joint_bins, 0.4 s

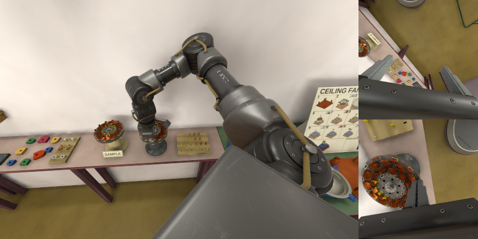R joints 104 34 -119 111 -69 -2 117, 500 -273 163, 7 -6 -100, -74 67 -9, 2. L joints 139 11 -138 68 -81 56 130, 583 246 498, 0 0 -100, 0 100 0, 110. Torso joints 792. Base. Head -46 43. Camera 108 -59 693, 51 -53 -68, -72 -69 0

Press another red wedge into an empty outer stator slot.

127 124 121 128 133 122 131 6 127 126 126 125 128 130 126 255 128 128 128 128 128 128
